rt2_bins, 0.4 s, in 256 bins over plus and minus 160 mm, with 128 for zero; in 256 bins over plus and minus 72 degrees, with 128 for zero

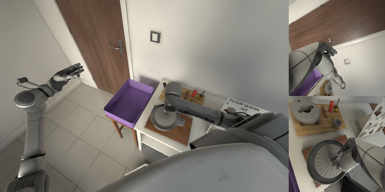R 407 -323 158, 11 41 -90, -24 -87 -43, 1, tips 17 38 134, 17 62 135, 7 48 68, -11 47 60. L 676 96 445, 0 -99 17, -96 5 29, 104, tips 9 10 133, 25 -112 135, 7 -113 135, -11 -113 131. Camera 124 -31 815, 56 -25 -79, -41 -91 0

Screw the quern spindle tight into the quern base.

0 128 128 128 128 128 151 246 127 121 129 127 134 130 128 128 128 128 128 128 128 128 128 128 128 128 0 128 128 128 128 128 128 128 128 128 128 128 128
